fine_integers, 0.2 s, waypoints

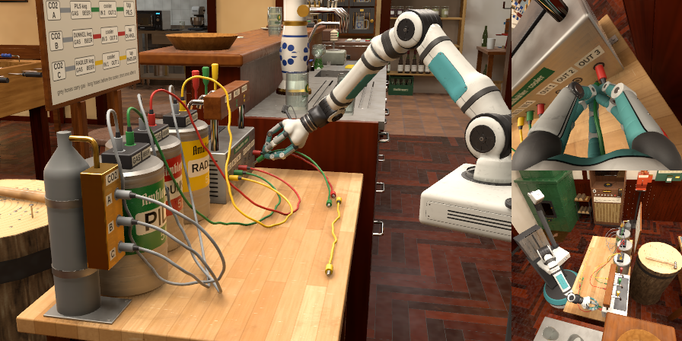R 789 -82 82, 72 39 -58, -54 -23 -81, 7, tips 0 -7 145, 11 1 147, 1 9 141, -16 12 147, -9 -2 146. Base. Camera -281 1492 547, 56 -79 -27, -82 -58 0
78943,-8152,8201,-19028,12037,-5682,729,0,-673,14531,1054,148,14684,89,884,14072,-1551,1153,14733,-918,-152,14624,0,0,0

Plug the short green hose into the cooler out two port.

76743,-5054,8201,-19073,11951,-5612,93,0,-336,14322,110,16,14203,492,734,14252,-507,714,14210,-103,-25,14204,5,3,8
